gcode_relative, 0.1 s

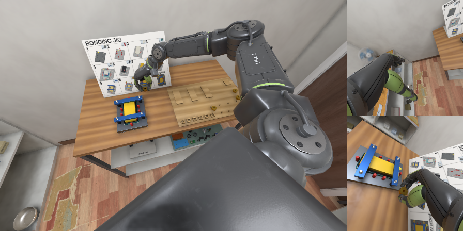R 565 -212 102, 0 0 -100, 64 77 0, 20, tips 16 28 124, 24 63 125, 6 64 125, -10 43 56, -22 42 51. L 402 370 477, 0 0 -100, -100 0 0, 96, tips 15 12 123, 21 -106 124, 4 -106 125, -13 -107 122, -28 -104 102. Base. Head -37 56. Camera 80 -41 579, 44 -33 -83, -60 -80 0

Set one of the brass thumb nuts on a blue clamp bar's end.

T1 G91 G1 X6.1 Y23.0 Z2.1 A0.1 B0.0 C3.0 S5.4
